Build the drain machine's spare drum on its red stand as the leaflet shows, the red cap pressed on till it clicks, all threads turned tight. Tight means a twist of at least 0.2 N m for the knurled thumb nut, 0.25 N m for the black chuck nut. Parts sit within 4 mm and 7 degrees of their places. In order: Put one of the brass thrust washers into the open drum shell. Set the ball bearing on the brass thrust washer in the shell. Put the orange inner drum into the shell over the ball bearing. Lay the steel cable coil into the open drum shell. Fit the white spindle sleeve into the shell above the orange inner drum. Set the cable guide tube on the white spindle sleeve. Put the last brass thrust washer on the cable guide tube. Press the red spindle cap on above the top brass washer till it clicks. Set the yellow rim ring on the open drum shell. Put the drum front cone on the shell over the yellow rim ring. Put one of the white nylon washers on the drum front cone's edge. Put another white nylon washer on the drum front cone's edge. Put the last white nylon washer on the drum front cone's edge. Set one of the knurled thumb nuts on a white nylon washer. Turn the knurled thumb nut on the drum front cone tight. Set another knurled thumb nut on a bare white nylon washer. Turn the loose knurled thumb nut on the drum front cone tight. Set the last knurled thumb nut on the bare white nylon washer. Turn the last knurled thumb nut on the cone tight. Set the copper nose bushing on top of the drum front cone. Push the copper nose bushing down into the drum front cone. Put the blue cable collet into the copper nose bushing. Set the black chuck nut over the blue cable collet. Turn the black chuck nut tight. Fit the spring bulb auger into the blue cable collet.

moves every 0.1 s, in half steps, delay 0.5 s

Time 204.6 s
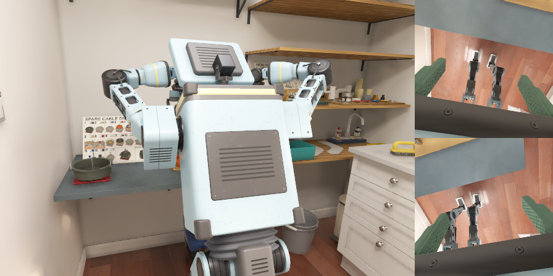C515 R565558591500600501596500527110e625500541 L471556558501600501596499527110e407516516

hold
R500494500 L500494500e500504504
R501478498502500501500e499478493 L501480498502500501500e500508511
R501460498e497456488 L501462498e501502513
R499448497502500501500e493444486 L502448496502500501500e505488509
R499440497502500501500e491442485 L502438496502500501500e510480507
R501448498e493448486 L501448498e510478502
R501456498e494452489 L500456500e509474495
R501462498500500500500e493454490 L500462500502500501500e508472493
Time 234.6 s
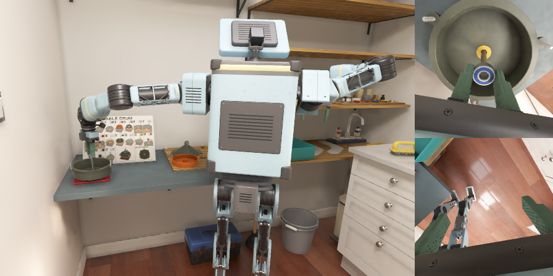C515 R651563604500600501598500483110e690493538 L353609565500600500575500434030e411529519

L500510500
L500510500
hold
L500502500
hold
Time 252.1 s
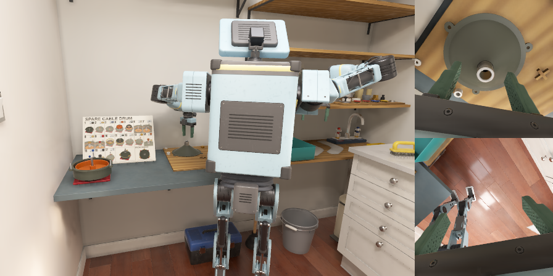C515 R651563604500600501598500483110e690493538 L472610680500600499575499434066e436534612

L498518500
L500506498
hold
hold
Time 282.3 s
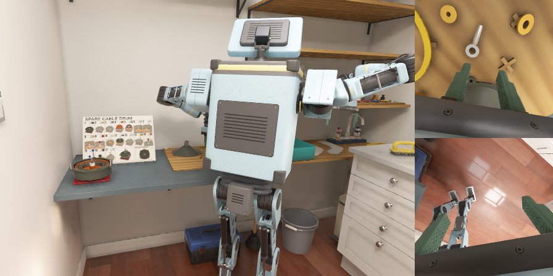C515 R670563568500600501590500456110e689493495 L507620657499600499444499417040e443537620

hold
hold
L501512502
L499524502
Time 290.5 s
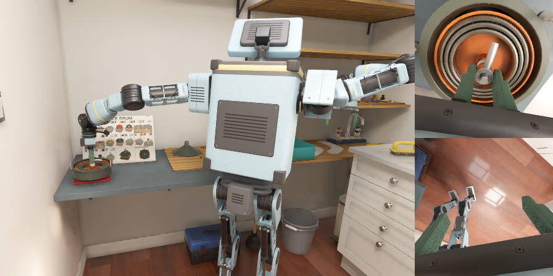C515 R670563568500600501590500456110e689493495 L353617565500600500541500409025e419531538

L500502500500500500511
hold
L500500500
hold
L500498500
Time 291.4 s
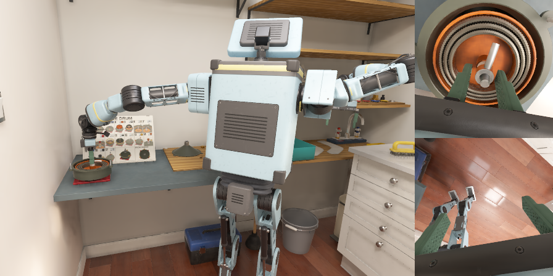C515 R670563568500600501590500456110e689493495 L353619565500600500541500409036e419532538

L556442527500494500500e513424469
L581460538501490498500e518428469
L595476544501490498500e518438476
L598488547500490500500e515436493
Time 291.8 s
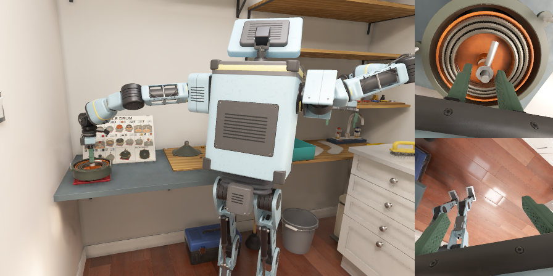C515 R670563568500600501590500456110e689493495 L353615565499600500541500409037e419529537

L598496547500488500500e509434514
L600502547501488498500e507444523
L600506547501488498500e505458524
L598508547499488498500
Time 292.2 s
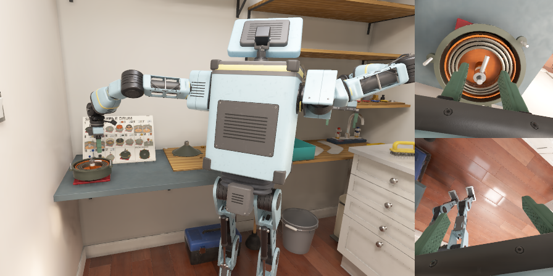C515 R670563568500600500590500456110e689493495 L365603571499600500544500410046e421514531

L599508549499486498500
L598506547500486500500
L598506547502486499500
L598506547502486499500
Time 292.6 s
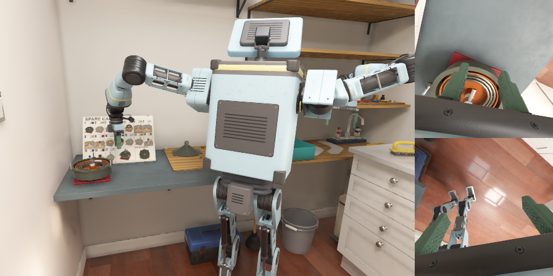C515 R670563568500600501590500456110e689493495 L386602581499600500552500414046e424501532

L598506547499486498500e492498549
L598508545499486498500e490508549
L598508545500486500500e487516552
L599506545500486500500e485524555
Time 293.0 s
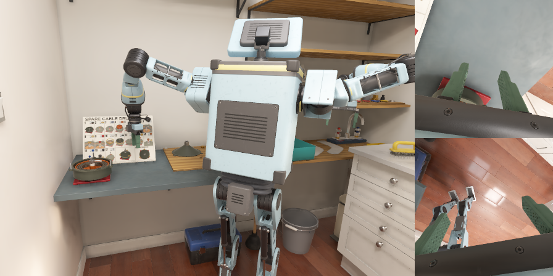C515 R670563568500600501590500456110e689493495 L407603591499600499559500420046e424493540

L600506547501486498500e485534553
L602508546505486494500e487542554
L602508546510484493500e488546550
L601506544512486490500
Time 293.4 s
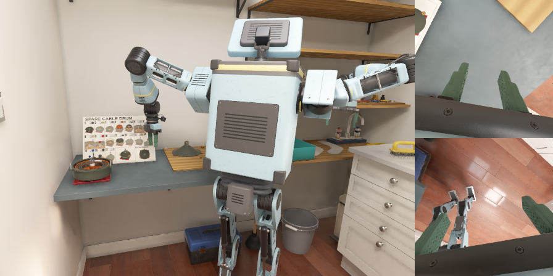C515 R670563568500600501590500456110e689493495 L429605601500600500567500426046e423492551

L605506543514486485500
L605506543516486483500
L607504541518488482500
L605506537518488482500
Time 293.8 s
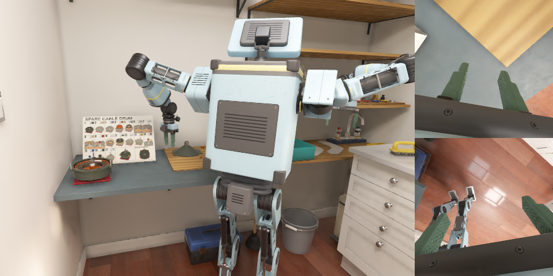C515 R670564568500600500590500456110e689493495 L451606611501600501574500433046e420499563

L608510532518488482500
L607516530516488485500
L599532524510490486500
L586552520507492489500
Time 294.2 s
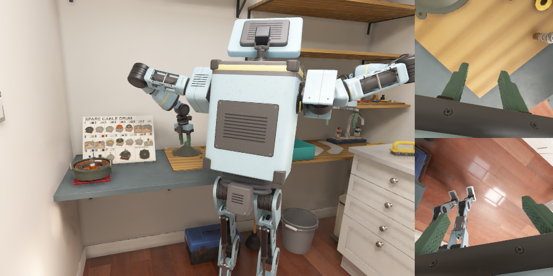C515 R670563568500600501590500456110e689493495 L473608621510599512581499441046e418509574

L560566513504492493500
L536570508
L513556502
L502538499
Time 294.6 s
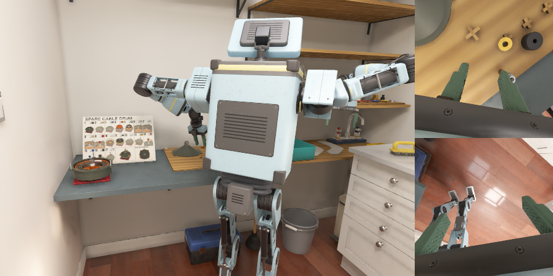C515 R670563568500600501590500456110e689493495 L497610628521594526585496448046e421522590

L500518500
L498506501
hold
hold
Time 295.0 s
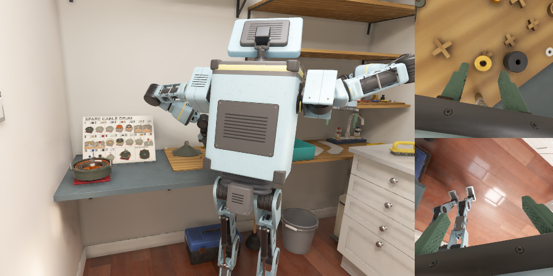C515 R670563568500600501590500456110e689493495 L511623632524592530588492452046e430535606

L504514505
L510528512
L510530512
L507522508e513510515
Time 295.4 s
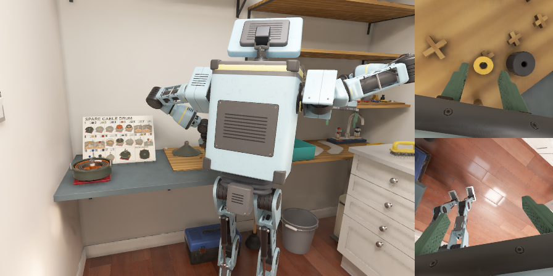C515 R670563568500600501590500456110e689493495 L511628632525592530588492452046e432538607

L503512503
hold
L500500500
L500500500500500500483
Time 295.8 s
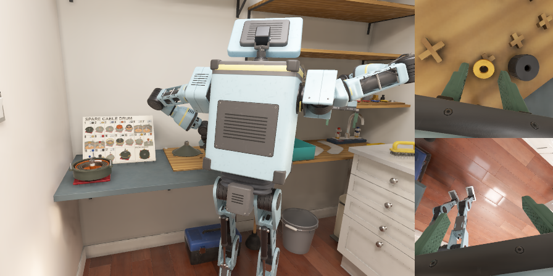C515 R670563568500600501590500456110e689493495 L512632633525592530588492452046e433540609

L500500500
L500500500
hold
hold
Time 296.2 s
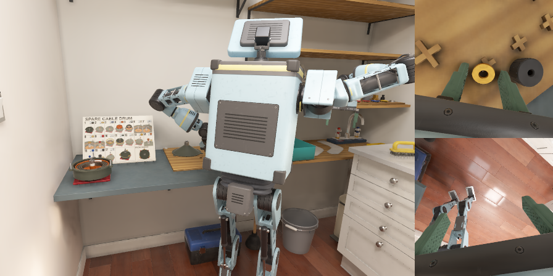C515 R670563568500600501590500456110e689493495 L513634634525592530588492452046e435541611

L500500500500500500495
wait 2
L500484500
L498462499
L487440498495500504500
L475428493490502509500
L450424488486504515500
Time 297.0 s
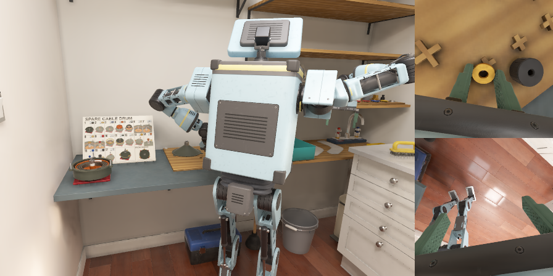C515 R670563568500600501590500456110e689493495 L513634634525592530588492452033e435541611

L427432479481506518500
L408452474477506520500
L397470471475506522500
L394484468477508520500
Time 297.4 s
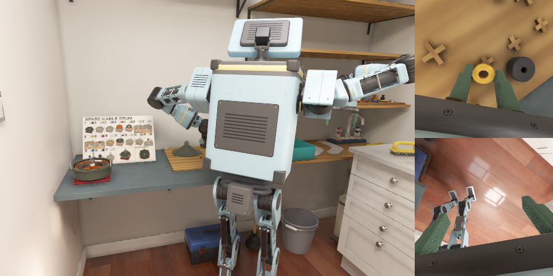C515 R670563568500600501590500456110e689493495 L512627634524593529588493452033e432537608

L393490464480508517500
L395490463486508510500e478460421
L396490461494508506500e481458410
L400492460499510502500e488452405
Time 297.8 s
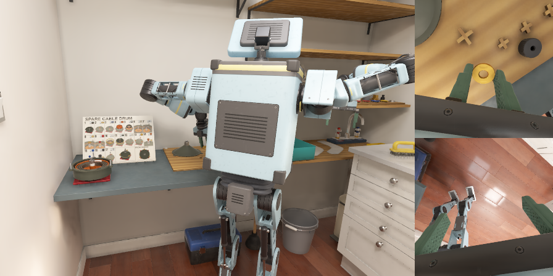C515 R670563568500600501590500456110e689493495 L497613629512598516586497450033e424527597

L399492458499510502500e495448409
L402490459500510500500e503450413
L403488456500510500500e508454418
L401492455500510500500e513458427
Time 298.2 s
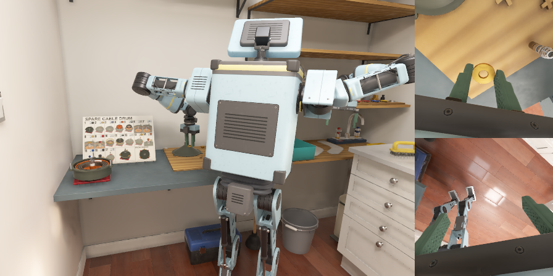C515 R670563568500600501590500456110e689493495 L474610622501600501584500445033e419517581

L401492455500510500500e516464435
L402490455501512502500e517472438
L402490455501512502500e517480445
L402490455500510500500e514488450
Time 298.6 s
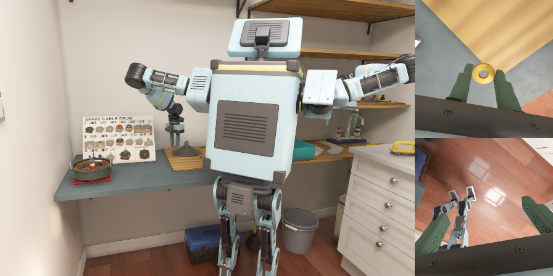C515 R670563568500600501590500456110e689493495 L452607613500600500579500439033e417507561

L404490454500510500500e513496454
L402490453500512500500e510504457
L402490453498512501500e509512462
L404490452499510502500
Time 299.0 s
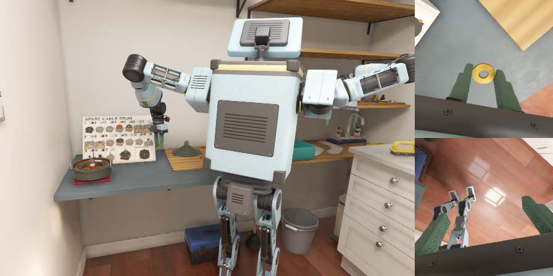C515 R670563568500600501590500456110e689493495 L431605603500600500574500433033e421499547

L404492452501510502500e503508482
L404492452500510500500e498506494
L402490453500510500500e496518495
L402494455499510502500
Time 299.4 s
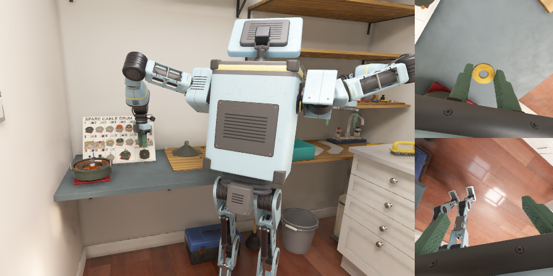C515 R670564568500600500590500456110e689493495 L410603593500600500569500428033e423498536

L402496453499508502500
L402504453500508500500
L406512453500508500500
L420524464499506502500
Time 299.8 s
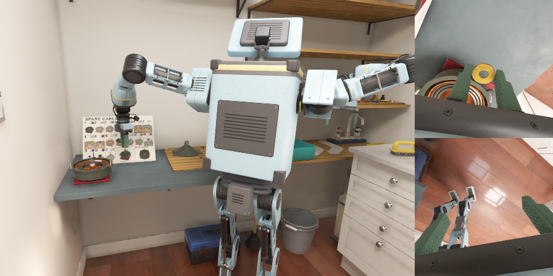C515 R670563568500600501590500456110e689493495 L389601582500600500564500423033e424501531

L439534473499504502500
L464536484
L486530494
L496518499
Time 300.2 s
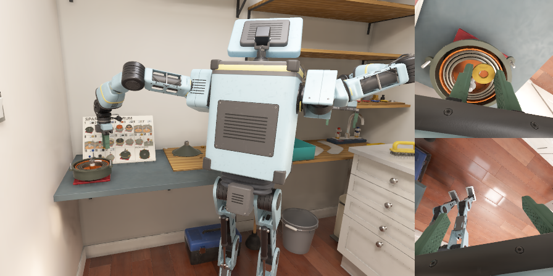C515 R670563568500600501590500456110e689493495 L368601572500600500559500419033e422510531

hold
hold
hold
L501502502
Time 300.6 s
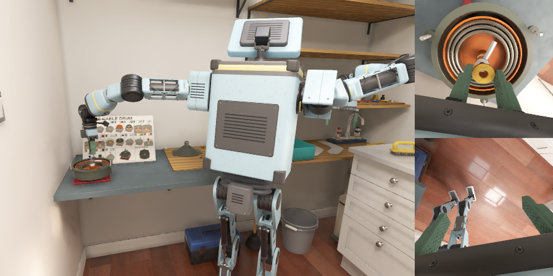C515 R670563568500600501590500456110e689493495 L355607566500600500556500417033e419522536

L501506502
L501510502
L500510500
L500510500
L500512500
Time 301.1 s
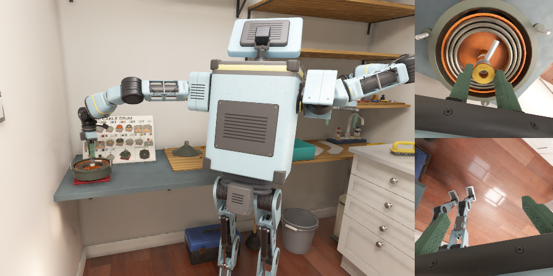C515 R670563568500600501590500456110e689493495 L354609565500600500556500417033e419524537

L500512500
L501512502
L501510502
L501510502
